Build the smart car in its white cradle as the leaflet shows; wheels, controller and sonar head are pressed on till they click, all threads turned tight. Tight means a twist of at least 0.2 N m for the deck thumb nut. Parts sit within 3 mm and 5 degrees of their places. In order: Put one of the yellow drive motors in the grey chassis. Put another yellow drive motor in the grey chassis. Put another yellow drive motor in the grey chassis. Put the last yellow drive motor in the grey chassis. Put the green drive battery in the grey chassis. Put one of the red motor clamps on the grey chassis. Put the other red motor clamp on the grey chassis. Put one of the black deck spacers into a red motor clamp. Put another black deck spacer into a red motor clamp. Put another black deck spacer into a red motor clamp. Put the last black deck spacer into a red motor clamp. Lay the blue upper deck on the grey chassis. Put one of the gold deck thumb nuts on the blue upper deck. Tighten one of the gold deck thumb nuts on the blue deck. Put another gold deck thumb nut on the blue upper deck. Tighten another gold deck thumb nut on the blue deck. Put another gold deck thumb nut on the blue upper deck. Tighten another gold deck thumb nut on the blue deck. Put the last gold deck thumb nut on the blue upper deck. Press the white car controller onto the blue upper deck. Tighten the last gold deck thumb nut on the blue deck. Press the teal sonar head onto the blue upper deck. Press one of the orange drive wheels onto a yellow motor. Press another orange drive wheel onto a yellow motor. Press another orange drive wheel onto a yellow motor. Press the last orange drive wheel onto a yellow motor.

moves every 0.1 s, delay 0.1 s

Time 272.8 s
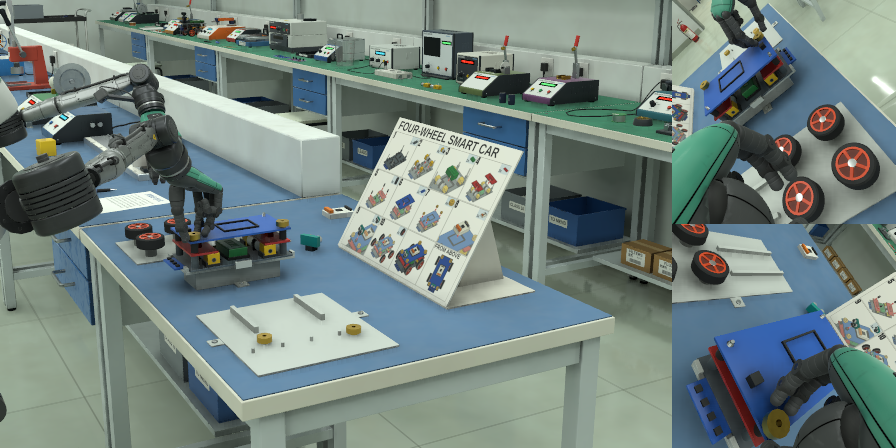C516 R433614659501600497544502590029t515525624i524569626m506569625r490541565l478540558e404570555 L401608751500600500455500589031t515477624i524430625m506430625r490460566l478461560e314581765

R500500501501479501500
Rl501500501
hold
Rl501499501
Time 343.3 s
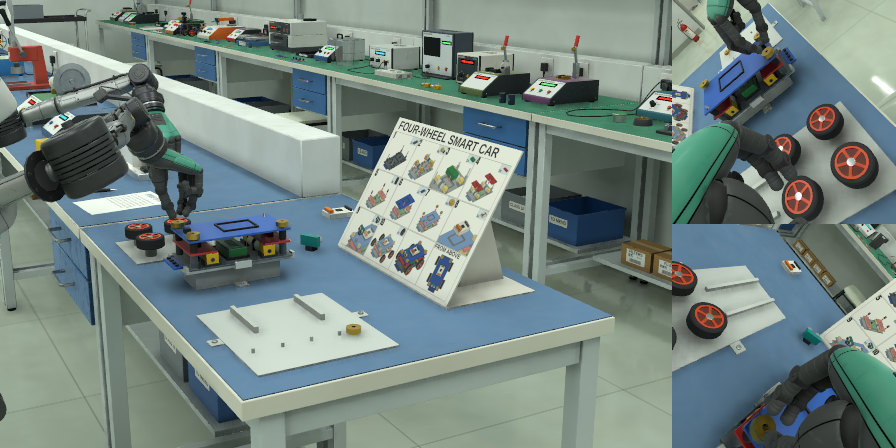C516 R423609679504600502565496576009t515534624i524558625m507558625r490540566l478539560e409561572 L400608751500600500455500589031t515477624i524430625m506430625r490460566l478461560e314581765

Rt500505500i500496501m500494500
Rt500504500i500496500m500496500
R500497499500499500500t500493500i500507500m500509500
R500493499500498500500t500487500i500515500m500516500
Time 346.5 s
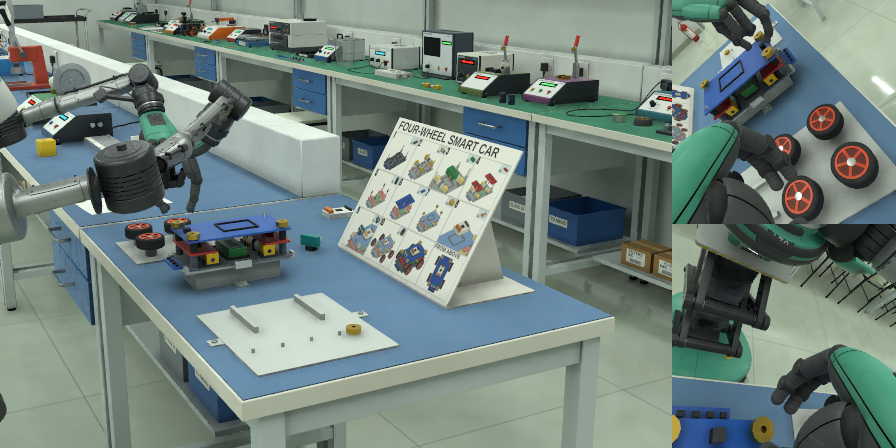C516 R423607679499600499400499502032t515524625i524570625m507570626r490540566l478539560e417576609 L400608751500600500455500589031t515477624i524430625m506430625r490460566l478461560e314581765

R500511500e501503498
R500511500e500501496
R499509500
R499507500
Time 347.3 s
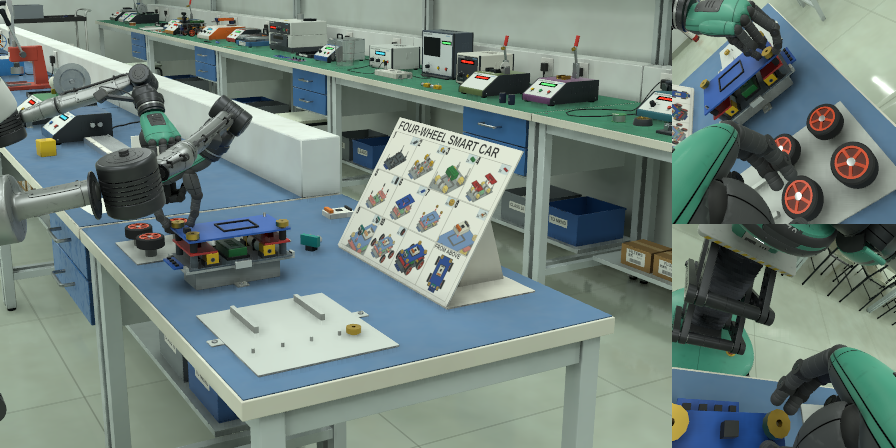C516 R423614679499600499400499502030t515524625i524569625m507569626r490540566l478539560e417579608 L400608751500600500455500589031t515477624i524430625m506430625r490460566l478461560e314581765

R500500499500500502500t500503500i500497500m500497500
R500501498501500505500t500505500i500495500m500494500
Rt500505500i500495500m500494500
Rt500505500i500495500m500494500
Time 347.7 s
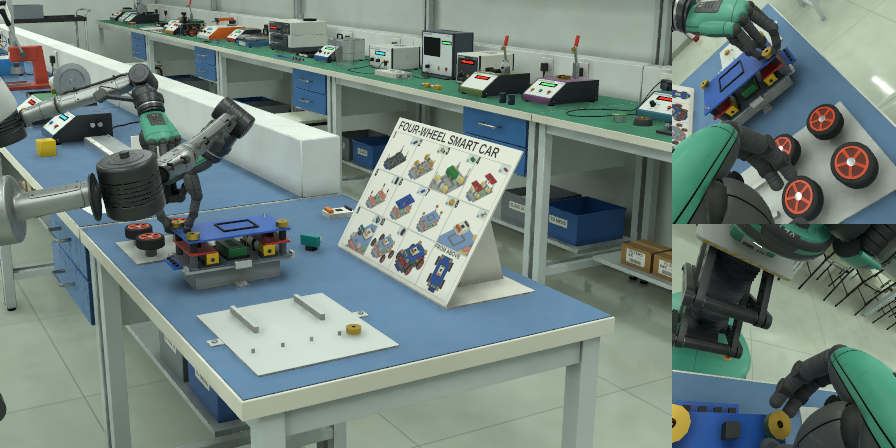C516 R423614679496600500400496502024t515527625i524566625m507565626r490540566l478539560e417579608 L400608751500600500455500589031t515477624i524430625m506430625r490460566l478461560e314581765

Rt500505500i500495500m500499499
R500501500499502500500t500501500i500495500
R500502499499510500500t500506498i500498499m499495498
R500502499500518501500t501517495i499493498m499489497r500500498l501500498
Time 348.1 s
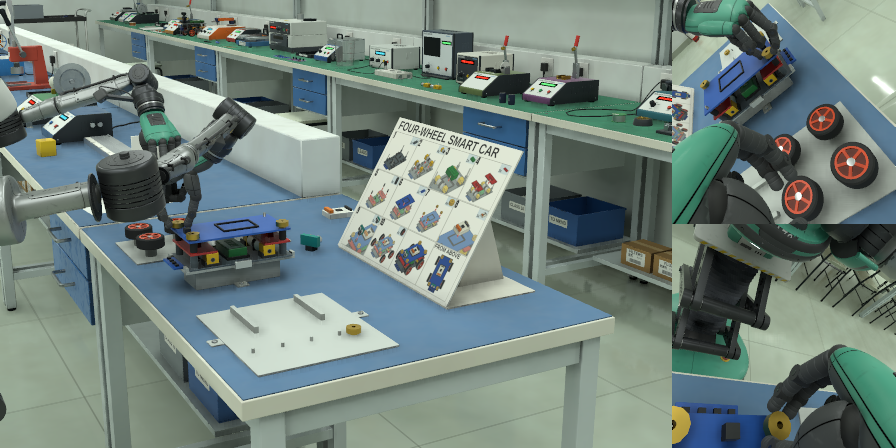C516 R423614679495600499400495504020t515528625i524562626m507565625r490540566l478539560e417580607 L400608751500600500455500589031t515477624i524430625m506430625r490460566l478461560e314581765

R500501499500524501500t503527490i498488495m499486495r500500497
R499501500500524500500t505529489i497487495m499485494r500500497l501500497e503501475
R499501500500516500500m499484493r500500497
Rr500500497l500500497
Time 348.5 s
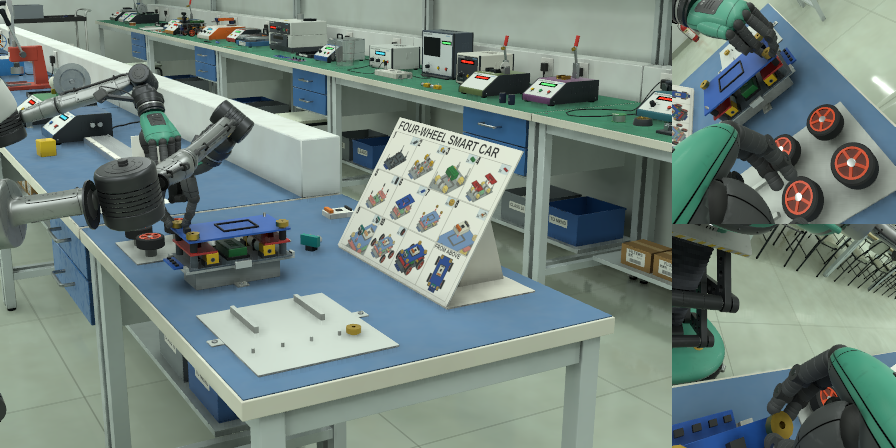C516 R422614678496600501406496533014t514532624i524559625m506563626r490540563l479539557e418581599 L400608751500600500455500589031t515477624i524430625m506430625r490460566l478461560e314581765

Rr500500497
Rr500500497l500500498
Rr500501497l500501498
R500501502500501500500t506538481i498483493m500478489l500501498
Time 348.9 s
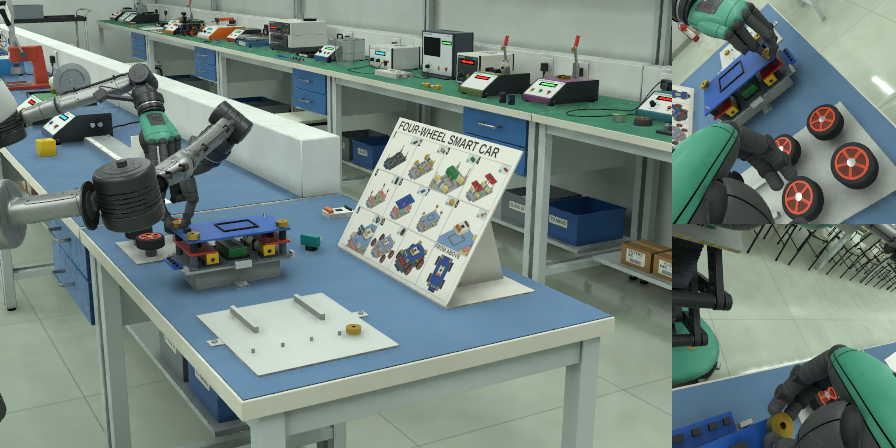C516 R422614678495600501407495535014t514532624i523559625m505563626r490540560l479539555e419581597 L400608751500600500455500589031t515477624i524430625m506430625r490460566l478461560e314581765

Rt508544475i497479491m500475486r500501498l500501498
R500501502500509500500t508545474i496479490m499473485l500501498
R499500502501522500500i495483492r499501499e500498476
R499500502501525500500i494486493m500472485r499501499l500501499
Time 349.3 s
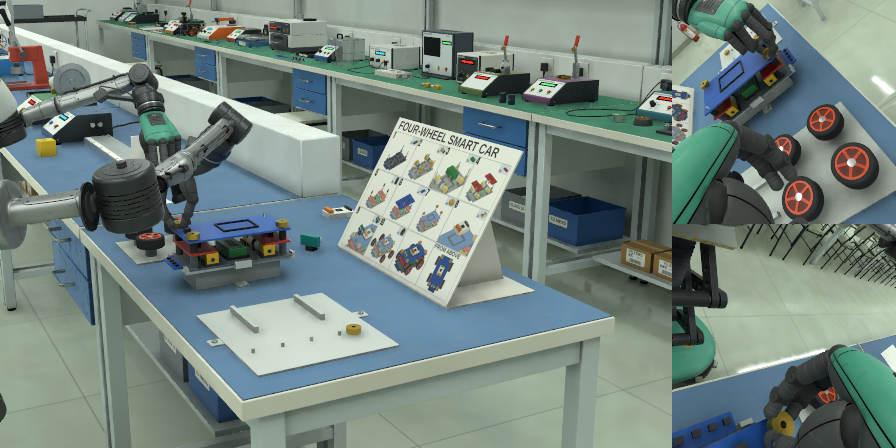C516 R422614678495600501410495543010t515533624i526553623m505563626r490541557l478541552e419581596 L400608751500600500455500589031t515477624i524430625m506430625r490460566l478461560e314581765

R500500502500516500500
hold
Rm500471484r500501499
hold
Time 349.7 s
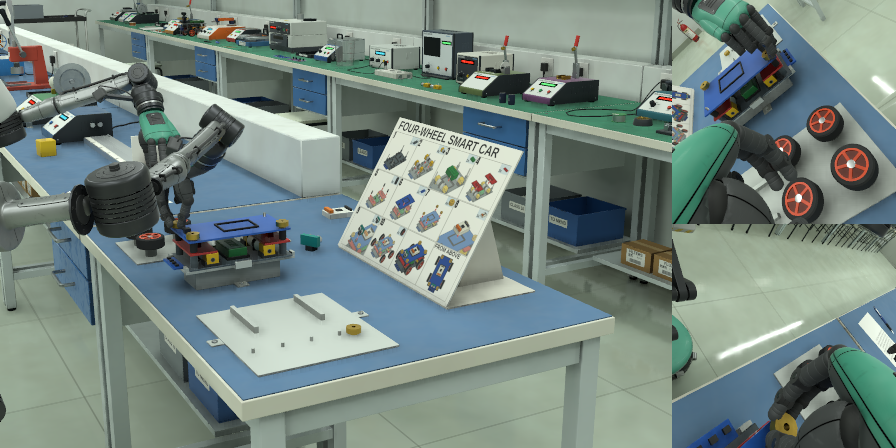C516 R422614677496600501419496558010t514534623i521554623m504564626r490542556l478542551e418580589 L400608751500600500455500589031t515477624i524430625m506430625r490460566l478461560e314581765

Rt506534484i499489495m501477489
Rt502513496i500496498m501492497
Rt500499500i500501500m502501500r500499500
Rt499499500i499501500m504502500
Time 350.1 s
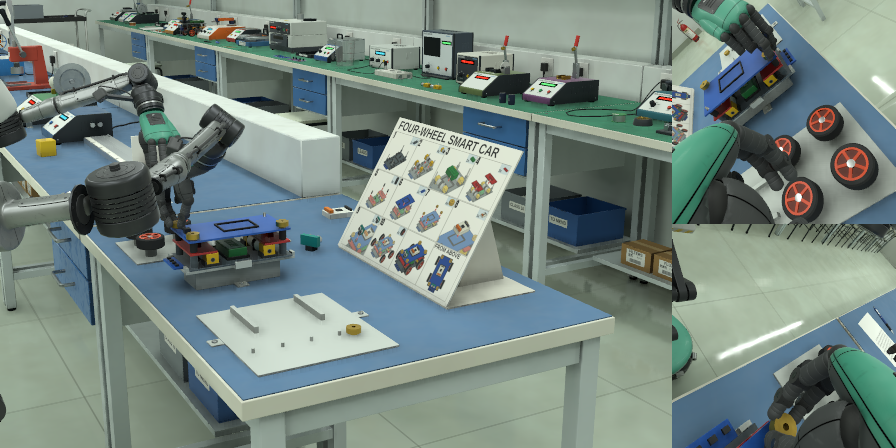C516 R422614678496600502419495558012t515533624i522556624m502563626r490543556l478542551e418580589 L400608751500600500455500589031t515477624i524430625m506430625r490460566l478461560e314581765

Rt499499500i499501500m501502500
Rt499499500i499501500m501502500
Rt499494500i500506500m501505500r500500502l500499501
Rt500490500i500513501m501507499r500500504
Rt500490500i500515501m501504499r500501505l501498505
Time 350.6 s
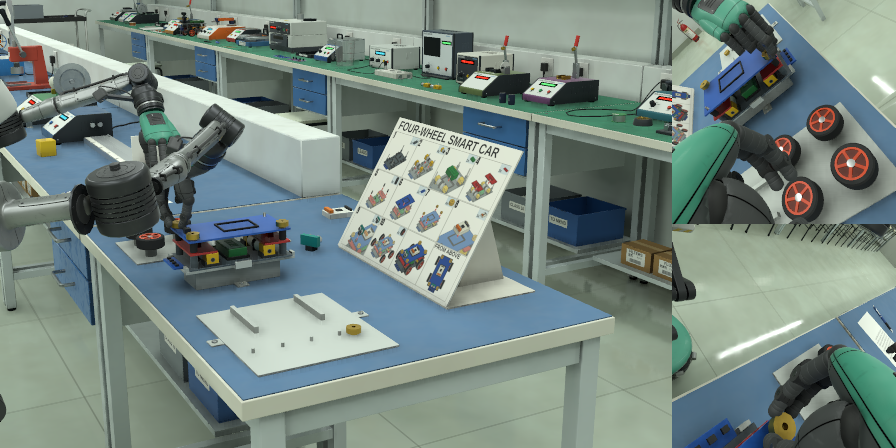C516 R422614678496600501419496559017t515530624i522558624m505568626r490542556l478542551e418580589 L400608751500600500455500589031t515477624i524430625m506430625r490460566l478461560e314581765

Rt500492501i501510501m501500500r500499506l501499503
Rt500495501i501502501m501498500r500500504l501498504
Ri501498501r500500502l500499504
R500501500500493499500t500502500i501497500m500499500r500499503l500500504
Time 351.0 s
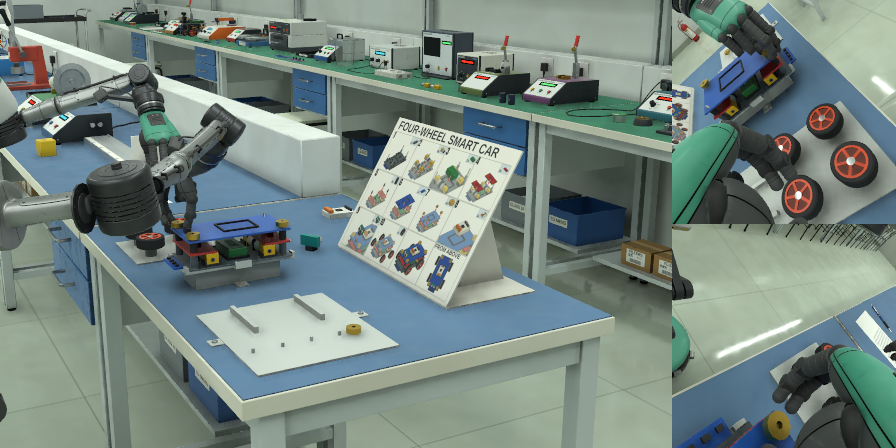C516 R422614679496600502419496559035t515521624i523573625m506571626r490541563l479539555e418580589 L400608751500600500454500589031t515477624i524430625m506430625r490460566l478461560e314581765

R500500501498480497500t501509499i500498499m500496499r500499502
R500499502498470496500t501517496i499494498m500492497r500500499l501501499
R500499502499466497500t502523493i499491497m500489496r500500497l501500497e498496537
R499499501500473499500t499495501i500501501m500503501r500500501l500500501
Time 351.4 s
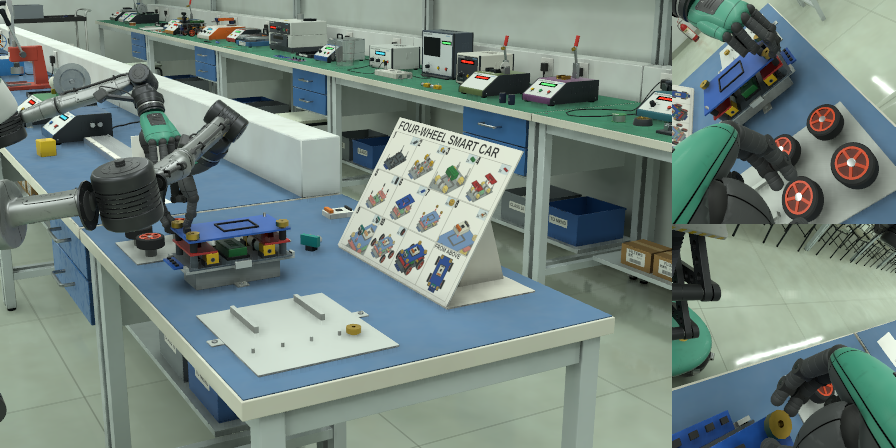C516 R423614679499600500408499539023t516529623i523568625m506566624r490541565l479539559e419580596 L400608751500600500455500589031t515477624i524430625m506430625r490460566l478461560e314581765

R498498500500485500500t498491502m500506502r500500502l500500502
Rt497490502i501504501m500507502r500500502l500500502
Rt499496501i500501500m500502501
Rt500500501
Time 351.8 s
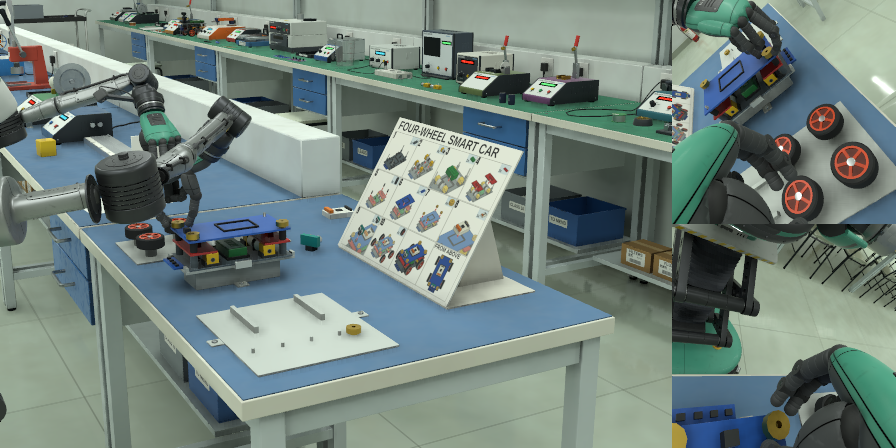C516 R422614679499600500401500515030t515524624i524569625m506570625r490541566l479539559e418579603 L400608751500600500455500589031t515477624i524430625m506430625r490460566l478461560e314581765

R500500500t500505500i500498500m500497500
R500501500500501502500t500508499i500496500m500494499
R501502499500501504500t500507499i500496500
R501502499500501504500t500505500i500496500m500495500
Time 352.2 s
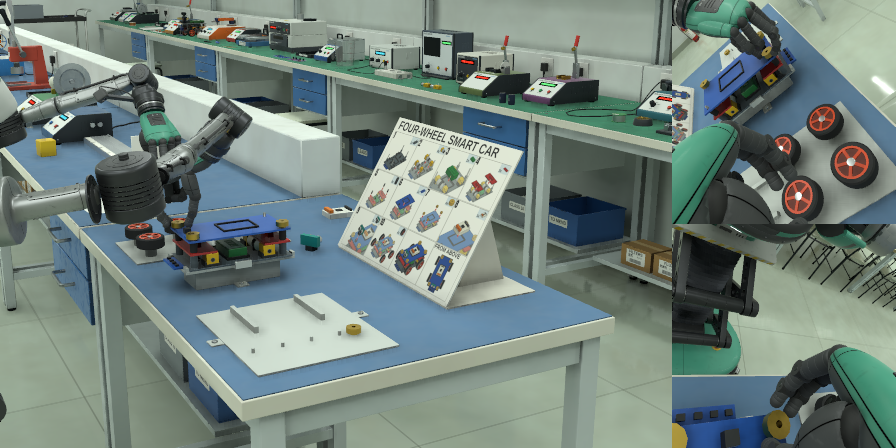C516 R423614679498600500401498516023t515528624i524566625m506566625r490540566l479539559e418579603 L400608751500600500455500589031t515477624i524430625m506430625r490460566l478461560e314581765

R500501499i500495500m500501500
R499501499500500501500t501504500
R500502499500501501500t501502499i500500499m500498499
R500502500500509501500t502513496i499496498m500493498r500500499l500500499
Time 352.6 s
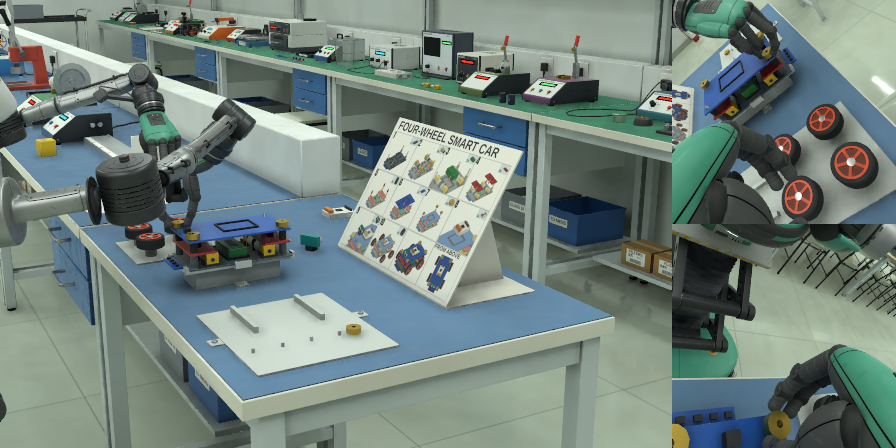C516 R423614679495600500402495517020t514530625i524563626m506566625r490540566l479539559e418580604 L400608751500600500455500589031t515477624i524430625m506430625r490460566l478461560e314581765

R499502500500518500500t503523492i498491497m500488496r500500497l500500497
R499501499500524500500t504528489i498487496m499486495l501500497e502499473
R499501499501524500500i498487496r500500497
R499501500501516501500r500500497l501501498
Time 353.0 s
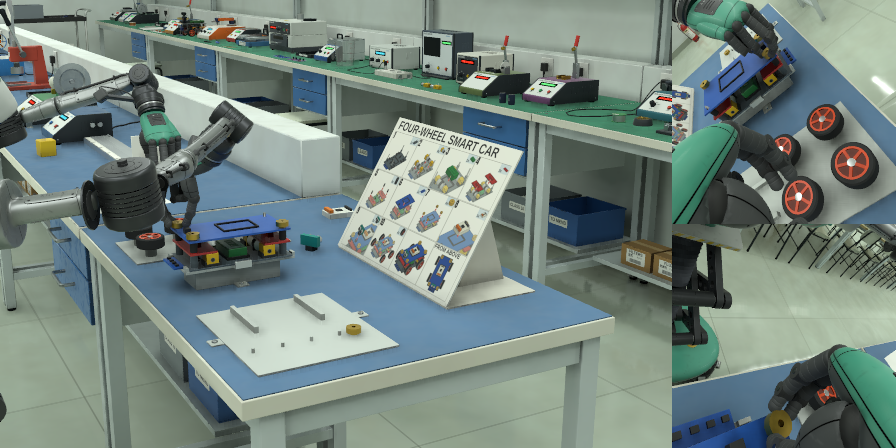C516 R423614679496600501408496540015t511532624i524562625m506563625r490540563l479539557e419580597 L400608751500600500455500589031t515477624i524430625m506430625r490460566l478461560e314581765

Rt509527489m500487494l501500498
R500501501500502500500t511527489r500500497l500500498
hold
Rr500501497l500500498
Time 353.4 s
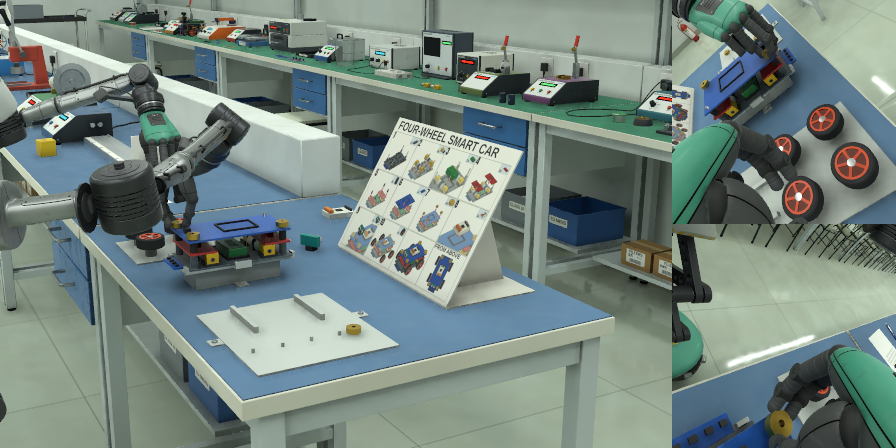C516 R423614679496600502413495549015t510533623i524561625m506563625r490540560l479540554e419580593 L400608751500600500455500589031t515477624i524430625m506430625r490460566l478461560e314581765

Rt513538481i496482493m499481491l500501498
Rt514543475i496479490m499478488
R499501501500508500500t515545474i496477490m499476488r499501499l500501499
R499500501500522500500r499501499l500501499
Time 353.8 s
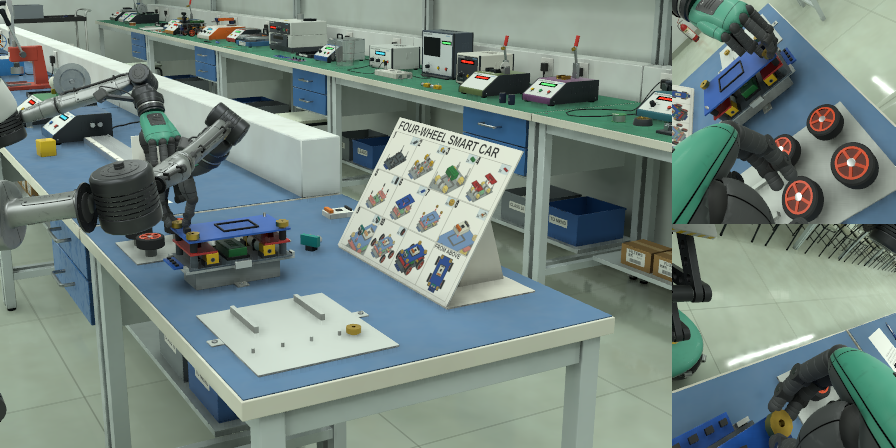C516 R423614679496600502413495549014t510533623i524561625m507563625r490541557l479541552e419580593 L400608751500600500455500589031t515477624i524430625m506430625r490460566l478461560e314581765

R499500500500525500500t515545473m497476487e498497475
R499500499500516500500
Rt518546473r500501499
hold
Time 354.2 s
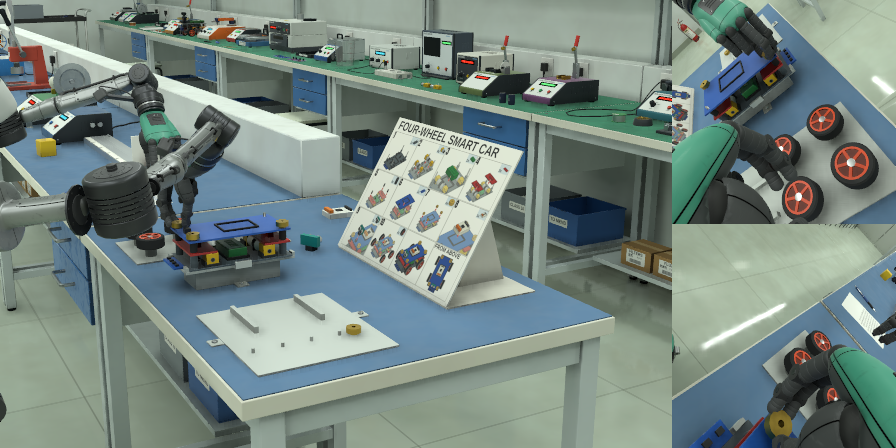C516 R422614679497600502428496570013t507534623i524560624m507563625r490542556l478541551e418580585 L400608751500600500455500589031t515477624i524430625m506430625r490460566l478461560e314581765

Rt520545473
R500500500500503500500t521546472
R499500500500515500500
R499500500500526500500
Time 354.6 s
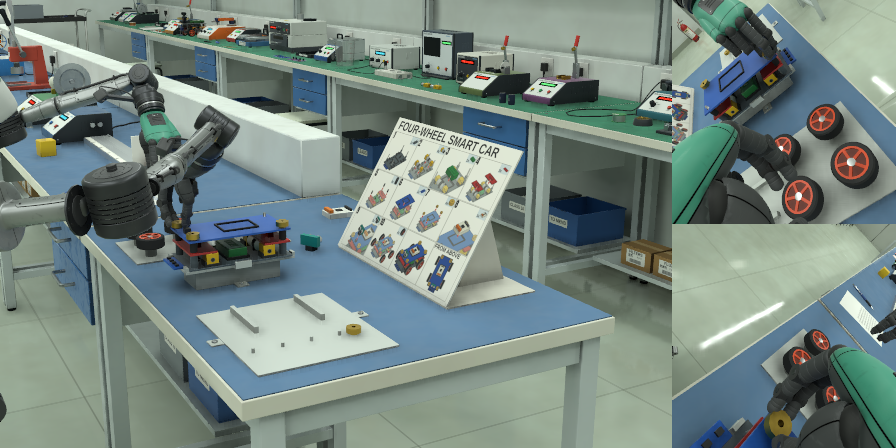C516 R423614679497600503430496571013t507534623i524560625m507563625r490543556l478542551e418580585 L400608751500600500455500589031t515477624i524430625m506430625r490460566l478461560e314581765

R499500500501522500500
Rt521546471i496477489m498475486
hold
hold
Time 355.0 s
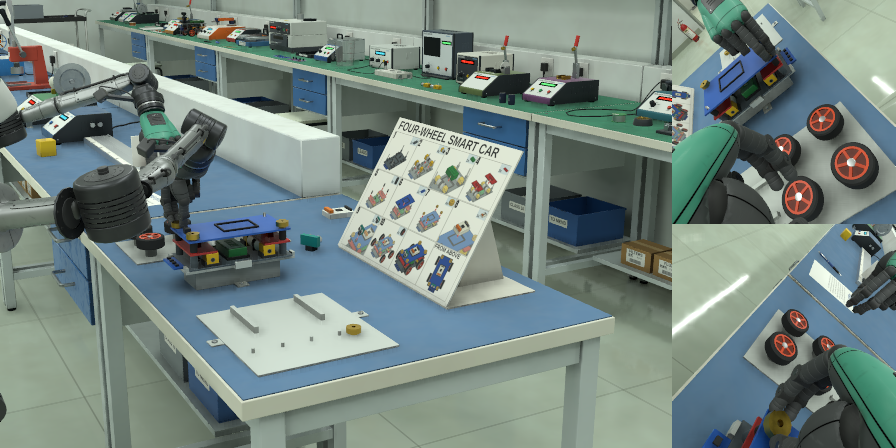C516 R422614679498600504448496586014t509533623i520562625m506562625r490543556l478542551e416579578 L400608751500600500455500589031t515477624i524430625m506430625r490460566l478461560e314581765

Rt521547470m499477487
R500501500500509500500e497494492
R499501500500523500500t520547471i502475489m500478488
R499500500500526501500
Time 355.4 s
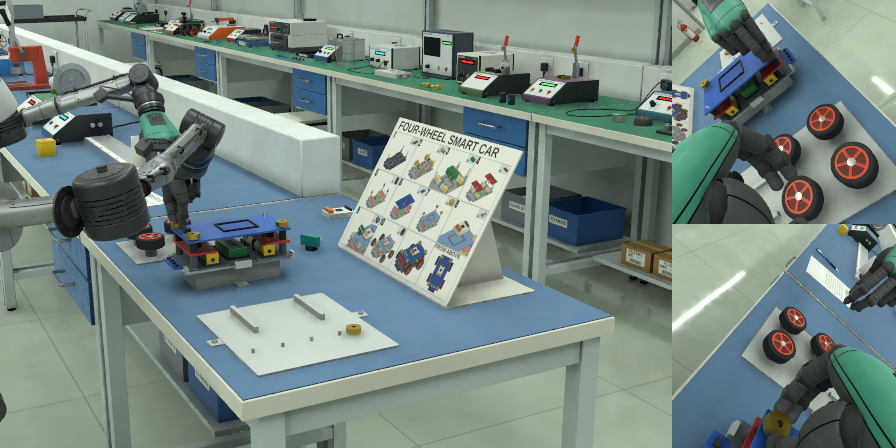C516 R423614679498600503454496589015t512532624i518563625m504561624r490543556l478542551e416578578 L400608751500600500455500589031t515477624i524430625m506430625r490460566l478461560e314581765

R498500499501517501500i499474488m501480489
R494500499i492473487m502489494
R493500500500501500500t515543473i492471486m501494497
Ri495467485m500497499
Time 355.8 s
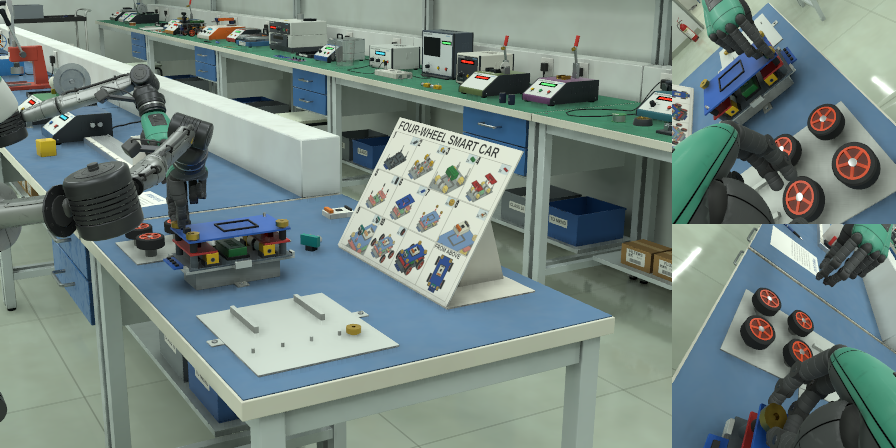C516 R424614678499600505473495596005t514537623i525567626m505546617r490543556l478542551e414576572 L401608751499600500455500589031t515477624i524430625m506430625r490460566l478461560e314581765

hold
Rt512533483i495475490m500499499
Rt505512496i499491498m501500500
Rt501499500i501500500
